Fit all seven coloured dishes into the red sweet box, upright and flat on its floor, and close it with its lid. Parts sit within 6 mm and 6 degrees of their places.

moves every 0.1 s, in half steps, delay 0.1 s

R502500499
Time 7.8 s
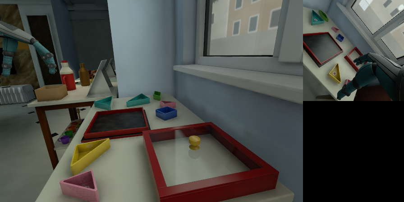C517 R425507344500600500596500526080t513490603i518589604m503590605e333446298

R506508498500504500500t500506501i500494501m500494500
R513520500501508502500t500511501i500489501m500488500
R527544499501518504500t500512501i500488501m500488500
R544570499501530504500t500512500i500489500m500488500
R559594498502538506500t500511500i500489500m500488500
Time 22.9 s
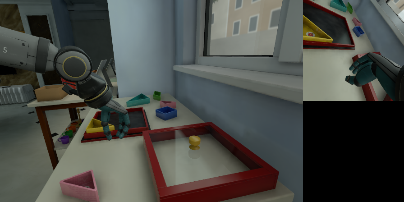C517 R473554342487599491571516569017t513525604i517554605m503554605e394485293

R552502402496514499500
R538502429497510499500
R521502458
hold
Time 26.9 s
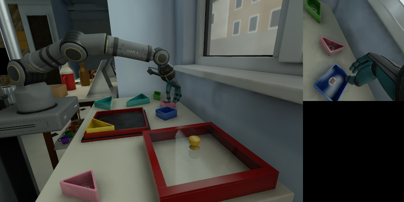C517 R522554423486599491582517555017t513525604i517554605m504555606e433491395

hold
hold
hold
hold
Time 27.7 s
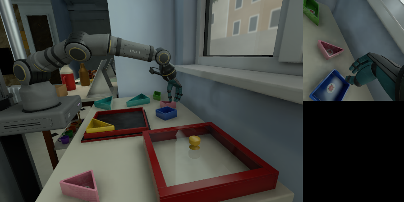C517 R523555426486599491582517555017t513525604i517554605m504555606e434491398

R492542496
R497552497
R497554497t500502500i500498500m500497500
R499546498t500505500i500495500m500495500
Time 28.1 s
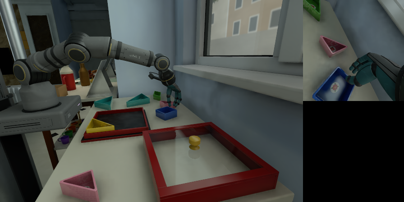C517 R522561425486599491582517554017t513525604i517554605m504554606e434492397

R500534500m500494500
R500518500t500504500i500495500m500494500
Rt500504500i500495500m500494500
Rt500501500i500495500m500494500
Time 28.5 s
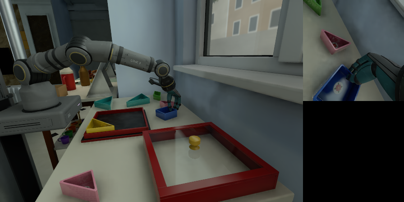C517 R522567425486599491582517554006t513529605i517549605m504547606e435495397

Rt500499500i500494500
Rt500505499i500497499m500498499
Rt501515495i500492496m500496497
R497494497t503524489i499488493m500493495
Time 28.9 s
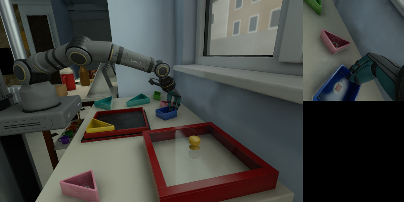C517 R522567425486599491582517554001t513530605i518544605m504544606e435495397

R492484495500498500500t503525488i499487493m500492495
R474462486500494500500i499486493m500491495
R445438473500490500500
R415424461500484500500i502484492
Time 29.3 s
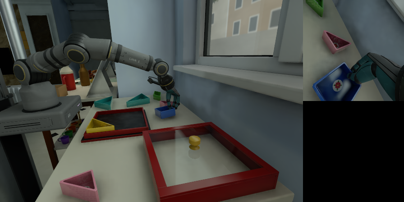C517 R520564424486599491581517556000t513533604i514544605m502542604e434493396

R389426447500480500500m502494497
R374444442500478500500
R366466436499476503500e398426425
R364484437499474503500
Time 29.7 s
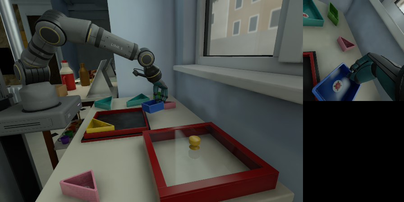C517 R503553416488599489575516564000t514532604i518544605m503543605e422477385

R364494437499474503500t501524489i499486493
R367498438501474502500
R372498441501476502500
R390498449501480504500
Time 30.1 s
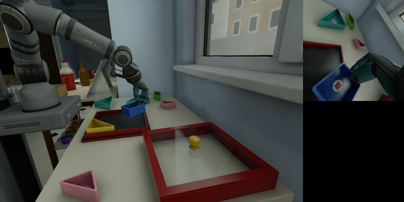C517 R482552406490599487566516573000t513533604i515544604m503543605e406468375

R415498461499484504500
R444500476
R470500488501494502500
hold
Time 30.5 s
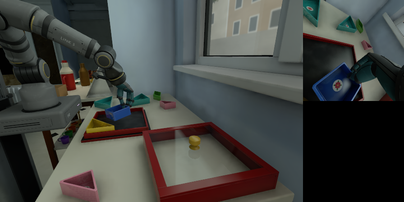C517 R469552400490599486559517579000t513533604i515544604m503543605e393465370

hold
Rt500523489i502484493
hold
hold
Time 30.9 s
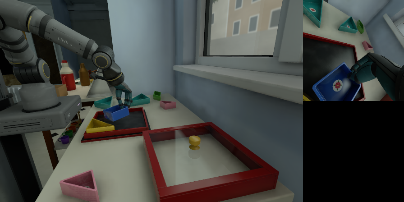C517 R468552399490599487559517579000t513533604i515544605m503543605e392465370

R502500499499498503500
R502502499498496505500
R502504499498490507500
R502506499497486510500
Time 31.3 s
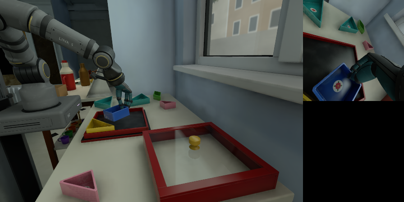C517 R468552399489598486558518580000t512533604i516544605m503543605e392465370

R502508499498484511500
R502508499497482514500
R503506501498486511500
R502504499499488509500
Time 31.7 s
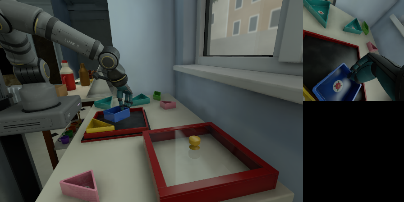C517 R468554399484597484549522584000t512533604i516544605m503543605e396467369

hold
R500500500
hold
Rt499523488i501485492
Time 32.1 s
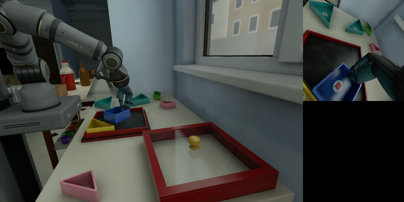C517 R468554399482597483545524586000t512533604i516544605m503543605e398469369

hold
hold
hold
R501500502502500499500t501524489i501487494
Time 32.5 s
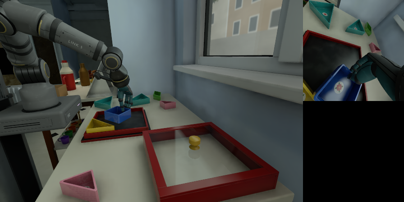C517 R468554399482597483545524586000t511532604i516543604m503544605e398469369

R501506502
R501512502
R500524500502500499500i502485493m501492496
R500532500
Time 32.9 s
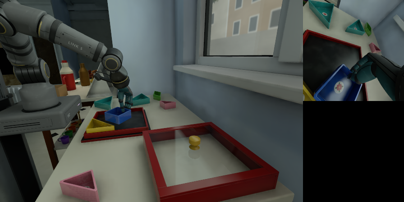C517 R468555399483597484545523586000t511532604i514544604m503544605e398470368

R500540500
R500540500i499489494
R499536498t502524488i498490495
R498528494
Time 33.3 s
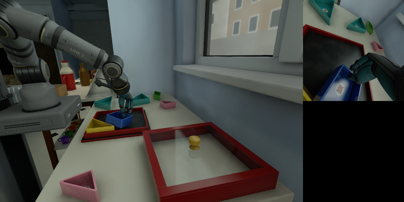C517 R468562399483597484545522586000t511533604i518543604m503545606e400472367

R496516495t502523489i499488494m502490494
R496508495i500486493
R496502495
Ri498487494m499490495
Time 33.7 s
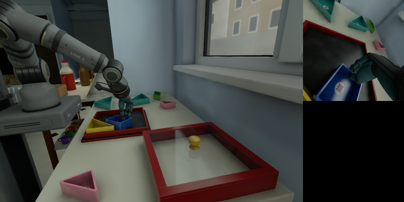C517 R468564399483597485545522586000t512533604i519544605m506545605e401474366

hold
hold
R499496496
R499490496
R499476496
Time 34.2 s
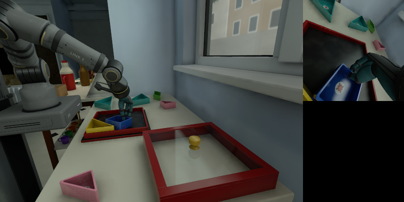C517 R468564398483597484545522586000t512534603i518545605m505545605e401473366

R497464499
R497454499
R498452501t502522489
R500460500
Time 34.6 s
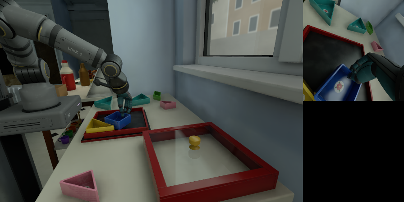C517 R467559398483597485545522586000t512533604i518545605m505545605e399471367

R500470500
R502482499
hold
hold
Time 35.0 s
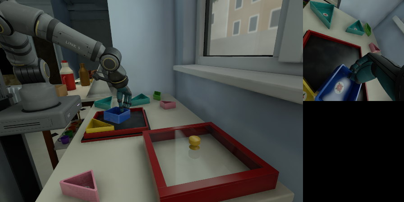C517 R467554398483597484545522586000t512533604i518544605m505545605e397469368

hold
Rt503523489
hold
R500498500500502500500
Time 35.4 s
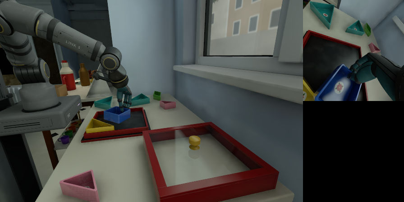C517 R467554398483597484545522586000t512533604i518544605m505545605e397469368

R501498502499504498500
R501498502498510494500
R501498504499516492500
R501498504500520489500e478488504
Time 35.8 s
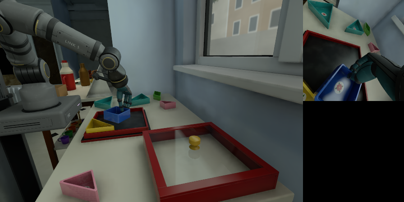C517 R468554398484597485548521585000t512533604i518544605m505545605e397468368

R501500504500522487500
R501504504500520489500
R501510504499514492500
R501520504501508496500
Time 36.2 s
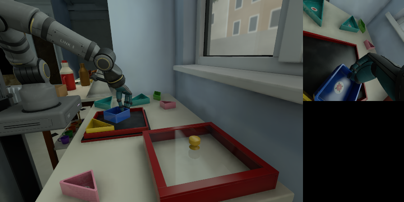C517 R468554399488598486559518579000t512533604i518544605m505545605e393466369

R501530502
R500538500
R500540500
R499536498
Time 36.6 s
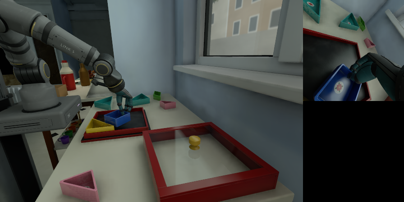C517 R468559399489599487561517577000t512533604i518544605m505545605e394467369

R499530496t504523488m499489494
R498520494
R497510492
Rt503524488m503494497
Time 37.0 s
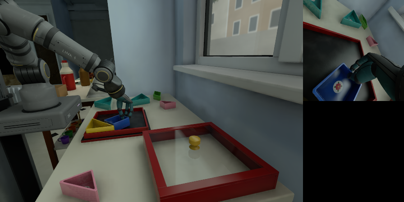C517 R468564399489599487561517578000t513533604i518544605m501542604e396469368

hold
hold
R501500497m501491495
hold
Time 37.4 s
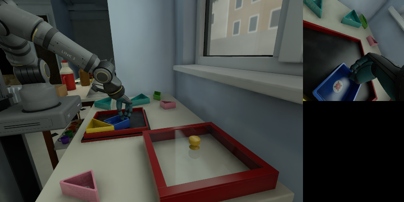C517 R467564398490599487561517578000t513533604i518544605m504544605e396469367

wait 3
R500500500500498500500
R500500500500496500500
R501498497500490500500
R501498497500486500500
R501498497498486501500
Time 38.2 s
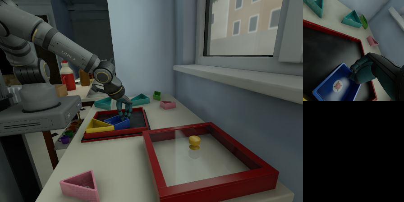C517 R467564398490599487559517579000t513533604i518544605m505543605e396470367

R502500499498488501500
hold
R500500500500496500500
R500498500
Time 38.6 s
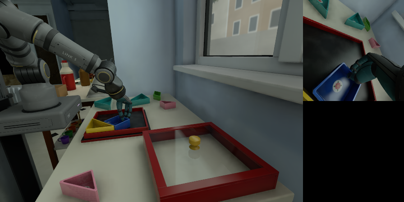C517 R468565398491598485554517583000t514533604i518544605m505543605e397471366

hold
hold
R500500500t501513495i499493497m499495497
R500502500t499500500i500499500m500499500
Rt500499500i500501500m500501500
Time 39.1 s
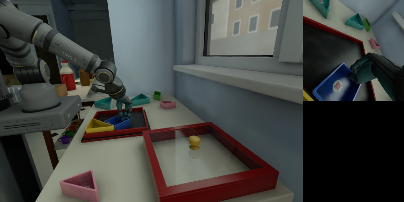C517 R468564398491599486553517583000t513532604i517545605m504544605e396472366

R502500499t500499500i500502500m500502500
R502498499t500499500i500502500m501502500
R500494500t500498500i500503500m501503500
R500486500t500495500i500505500m500506500
R500476500t500497500i500503500m499504500
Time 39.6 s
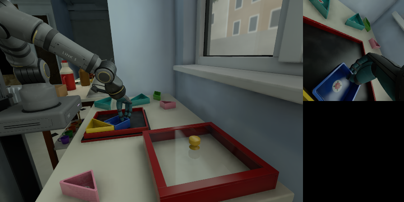C517 R468564398491599486553517583005t513529604i518548605m505547605e396471366

R501456502t500496500i500505500m499506500
R501440504m499504500
R509442518501506497500
R518456538505512496500
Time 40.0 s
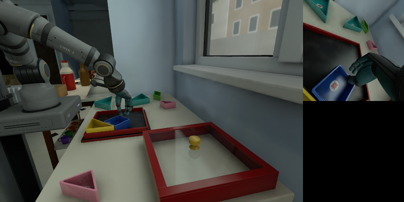C517 R468557398491599486553517583015t513525604i518553605m504553605e394469367

R532476571507522491500
R545488601510532488500
R554496623512538485500
R558498634514542486500
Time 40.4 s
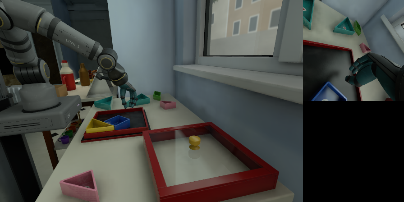C517 R473553409494599490564511576016t513524604i518554605m504554605e395465372

R561498637516544486500
R561500637516544486500
R562500639519544487500
R560500640519544487500
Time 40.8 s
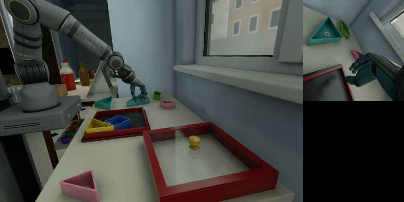C517 R482553431500600499581501559016t513524604i518554605m504554605e404460386

R560498636519544487500
R557496632517542489500
R559494632517542489500
R562494633520544491500
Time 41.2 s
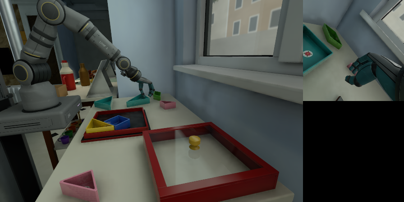C517 R492554453505600508592492538016t513524604i518554605m504554605e411458409

R562496635520544491500
R563496637520544491500
R562496639521544492500
R562496641521542492500
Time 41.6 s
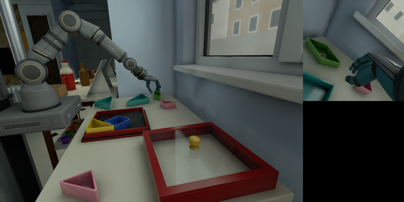C517 R502554474511598517598486514016t513524604i518554605m504554605e412464435

R558504634521540492500
R549516623519534493500
R534526594515526494500
R521528563511516496500
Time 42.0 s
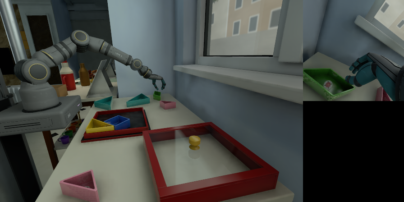C517 R511555495518595525598484491016t513524604i518554605m504554605e409481457

R511522530
hold
hold
hold
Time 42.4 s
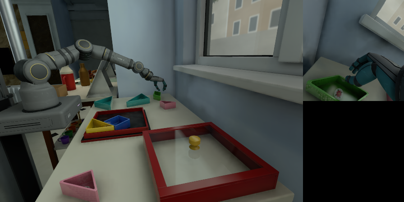C517 R513558501521594527597483485016t513524604i518554605m504554605e409491463

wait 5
R501498497
hold
hold
R499506496
R498514494
R496530495
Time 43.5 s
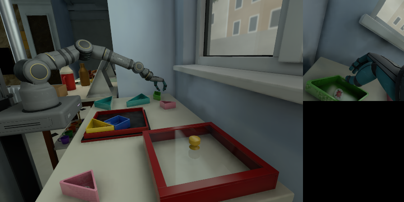C517 R513558501521594527597483485016t513524604i518554605m504554605e409491463

R499538496t500502500i500498500m500498500
R499538496t500504500i500496500m500495500
R499530498i500496500
R499518498t499504500i500496500m500495500
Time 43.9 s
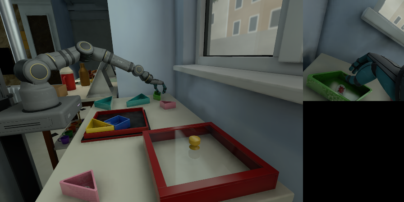C517 R512564500521594527597483485013t513526604i518552605m504552605e409494464

Rt499504500i500496500m500495500
Rt500504500i500495500m500495500
Rt500499500i500495500m500495500
R501500497i500495500m500496500
